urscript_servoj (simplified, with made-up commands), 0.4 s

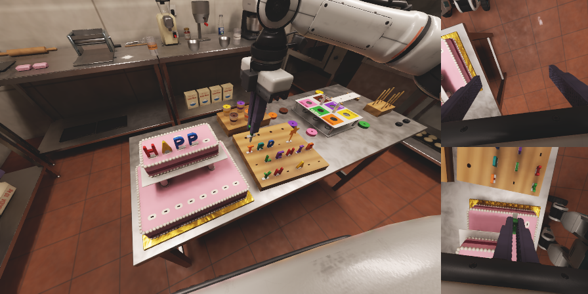R joints 104 44 -86 102 103 -101 -37, 444 -197 270, -1 0 -100, -99 -11 1, 7. L joints 118 73 -92 101 103 -113 30, 392 411 320, 0 1 -100, 0 100 1, 128. Torso joints 387. Base. Head -15 48. Camera 146 -20 554, 65 -17 -74, -26 -97 0
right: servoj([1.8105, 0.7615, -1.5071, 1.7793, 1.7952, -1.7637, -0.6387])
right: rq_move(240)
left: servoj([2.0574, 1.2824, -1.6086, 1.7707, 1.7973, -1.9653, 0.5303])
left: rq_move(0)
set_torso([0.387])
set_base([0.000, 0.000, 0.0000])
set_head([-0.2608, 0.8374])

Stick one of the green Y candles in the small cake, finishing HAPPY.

right: servoj([1.8558, 0.4721, -1.4865, 1.5647, 1.8262, -1.7840, -0.5736])
right: rq_move(246)
left: servoj([2.0573, 1.2832, -1.6083, 1.7704, 1.7982, -1.9650, 0.5296])
set_base([0.000, 0.000, -0.0005])
set_head([-0.2634, 0.8375])
